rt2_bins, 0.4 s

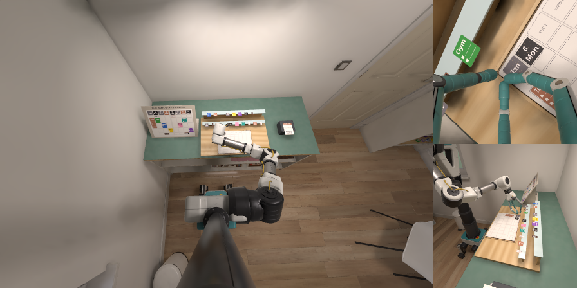R 606 -33 58, 39 1 -92, -92 -3 -39, 7, tips 0 -19 200, 5 2 198, -5 2 198. Base. Camera 34 -8 1194, 38 -1 -93, -2 -100 0

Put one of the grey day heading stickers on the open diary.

0 135 151 130 131 72 126 249 128 128 128 128 128 128 128 128 128 128 128 128
